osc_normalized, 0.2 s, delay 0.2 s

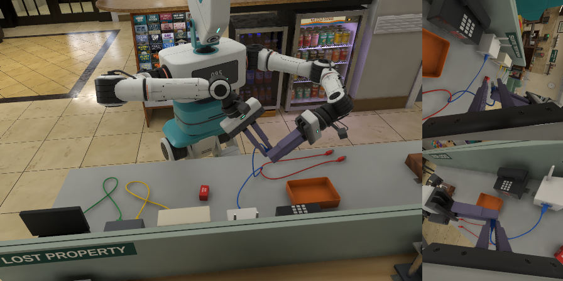R 512 -28 187, 35 45 -82, -10 -86 -51, 14. L 537 -24 177, -13 -84 -52, 21 -54 82, 28. Base. Camera 1081 -514 762, -72 37 -59, 48 87 -5

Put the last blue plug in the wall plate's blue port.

[-0.002, -0.012, -0.001, -0.007, 0.000, -0.006, 1.00, -0.026, 0.073, 0.022, 0.088, 0.014, 0.028, 0.57, 0.000, 0.000, 0.000]
